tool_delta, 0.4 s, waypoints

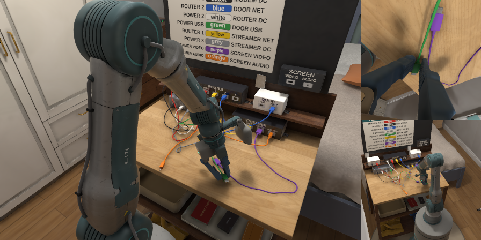R 123 610 567, 28 95 -10, 92 -24 30, 15. Base. Camera 645, -3 56 83, 100 5 0

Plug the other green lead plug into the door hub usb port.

R518544453490516449494 B500500500
